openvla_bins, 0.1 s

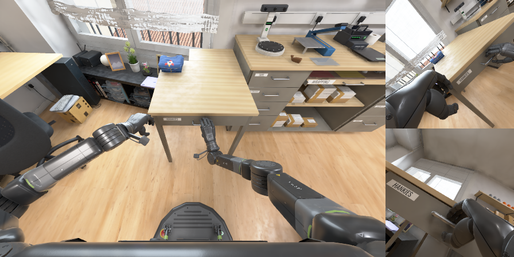R 54 -26 819, -24 -53 81, -8 -82 -56, 36, tips 15 22 124, 21 73 125, 4 72 125, -12 72 121, -28 74 109. L -207 0 629, 8 33 94, -24 92 -31, 36, tips 15 -21 124, 21 -72 126, 4 -72 125, -13 -72 122, -28 -75 109. Base. Head 0 49. Camera 1338, 0 -60 -80

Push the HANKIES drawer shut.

128 128 127 128 128 128 97 128 128 128 128 128 128 128 128 128 128 129 129 128 128 128 128 128 128 128 128 128 94 128 128 128 128 128 128 128 128 128 128 128 128 128 128 128 128 128 128 128 128
